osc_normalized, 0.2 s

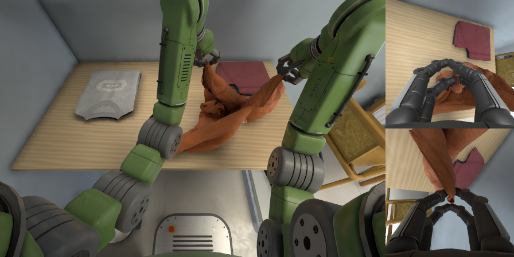R 548 -311 282, 56 -8 -83, 74 49 46, 0, tips 18 -5 147, 18 11 148, -18 4 146, -18 -5 146. L 620 -37 281, 53 -21 -82, 3 -97 26, 0, tips 18 1 146, 18 -7 148, -18 8 141, -18 23 144. Base. Head 0 56. Camera 105 -2 618, 56 0 -83, 0 -100 0

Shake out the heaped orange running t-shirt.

[0.000, 0.006, 0.014, 0.000, 0.000, 0.000, 1.00, 0.000, 0.000, 0.000, 0.000, 0.000, 0.000, 0.000, 0.000, 0.000, 0.000, 0.000, 0.000, -0.008, 0.023, 0.020, -0.015, 0.005, 0.016, 1.00, 0.000, 0.000, 0.000, 0.000, 0.000, 0.000, 0.000, 0.000, 0.000, 0.000, 0.000, 0.000, 0.000, 0.000, 0.000, 0.000, 0.000]
